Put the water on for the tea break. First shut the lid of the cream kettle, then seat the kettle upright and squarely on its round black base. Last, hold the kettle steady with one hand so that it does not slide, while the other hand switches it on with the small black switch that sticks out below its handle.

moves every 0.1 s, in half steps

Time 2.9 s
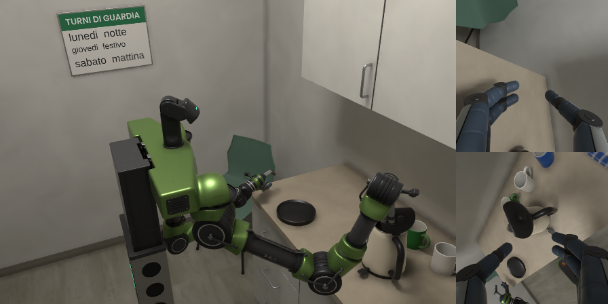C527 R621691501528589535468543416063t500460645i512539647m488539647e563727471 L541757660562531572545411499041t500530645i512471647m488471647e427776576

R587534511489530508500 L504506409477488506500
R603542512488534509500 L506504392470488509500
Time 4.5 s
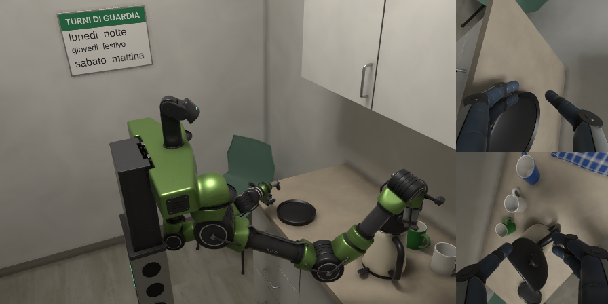C527 R644701503528594520444533424063t500460645i512539647m488539647e566723479 L543758630550557565553420528041t500530645i512471647m488471647e427777583

hold
hold
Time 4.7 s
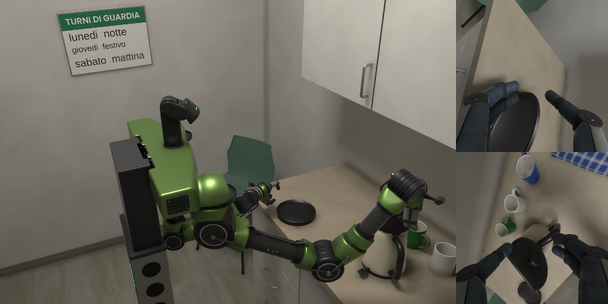C527 R644701503527594520444533424063t500460645i512539647m488539647e566723479 L543758630550557565553420528041t500530645i512471647m488471647e426776583

hold
hold
R496498525 L499498486495502502500t500495500i500505500m500505500
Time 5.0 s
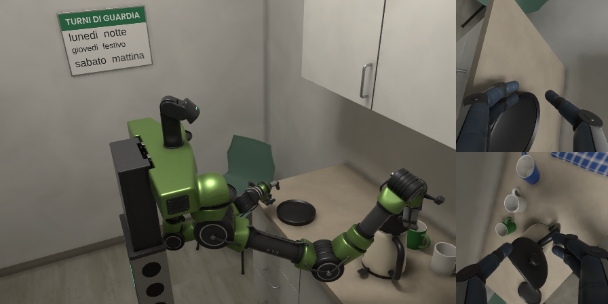C527 R643701503528594520444533424063t500460645i512539647m488539647e566723479 L542758630550557565553420528041t500530645i512471647m488471647e426776583

R496500550 L498496470490502506500
R496498580 L498494444481502510500t500495500i500505500m500505500
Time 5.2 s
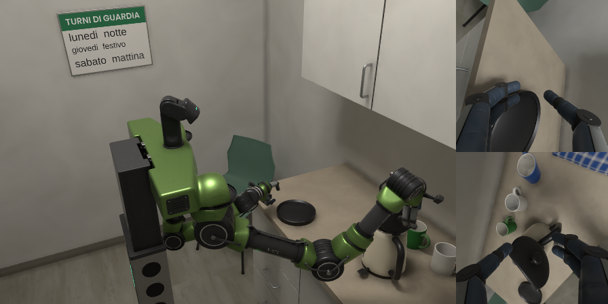C527 R643701504528594520444533424063t500460645i512539647m488539647e566723481 L542758630550558564554421529037t500528645i512473647m488473647e427777583

R496498596 L499494427475500514500t500495500i500506500m500506500
R498502606 L497492403467502519500t500495500i500505500m500505500
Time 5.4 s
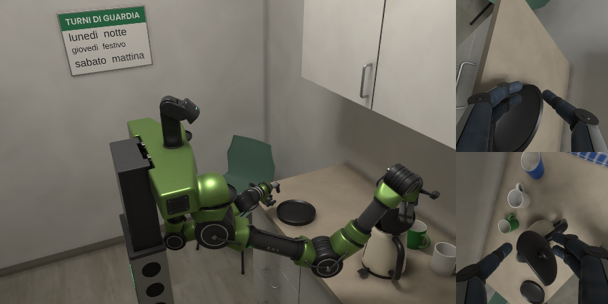C527 R643701510527594520444533424063t500460645i512539647m488539647e566723485 L542758625549562561556424532031t500525645i512476647m488476647e429777584

R499510608 L495490386463504523500t500495500i500505500m500505500
R498526606 L492488375458506527500t500495500i500506500m500506500
